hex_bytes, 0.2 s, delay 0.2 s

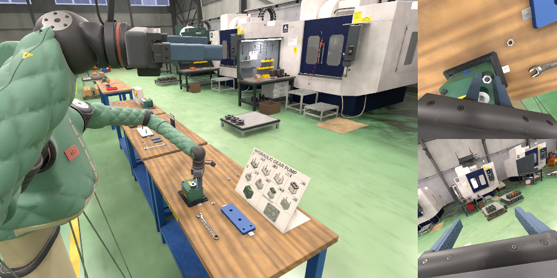R -4 9 416, 98 7 18, 18 11 -98, 110. L -90 782 1177, 0 100 0, -12 0 -99, 25. Base. Camera 881, -2 38 92, 100 5 0

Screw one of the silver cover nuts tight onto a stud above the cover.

8008008008008008000008008008008027FD29FC6F800800800
